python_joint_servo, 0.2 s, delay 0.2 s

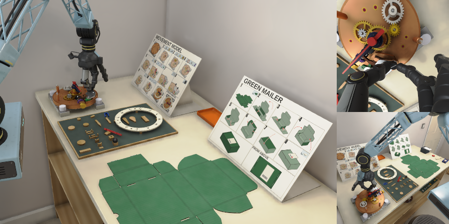R joints -42 40 18 98 -16 45 12, 457 566 85, 0 0 -100, 57 82 0, 12, tips 0 -17 175, 30 103 172, 0 19 177, -30 103 173. Torso joints 524. Base. Camera 290 -1028 804, 29 83 -47, 95 -31 5
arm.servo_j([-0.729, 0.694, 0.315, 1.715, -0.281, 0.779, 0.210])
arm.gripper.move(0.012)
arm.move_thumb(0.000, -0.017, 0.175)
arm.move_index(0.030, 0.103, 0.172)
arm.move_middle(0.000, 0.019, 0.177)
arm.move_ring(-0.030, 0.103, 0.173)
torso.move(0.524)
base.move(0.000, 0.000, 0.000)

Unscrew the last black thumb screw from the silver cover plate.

arm.servo_j([-0.681, 0.705, 0.384, 1.716, -0.344, 0.786, -0.026])
arm.gripper.move(0.014)
arm.move_thumb(0.000, -0.018, 0.175)
arm.move_index(0.030, 0.106, 0.171)
arm.move_middle(0.000, 0.020, 0.177)
arm.move_ring(-0.030, 0.106, 0.171)
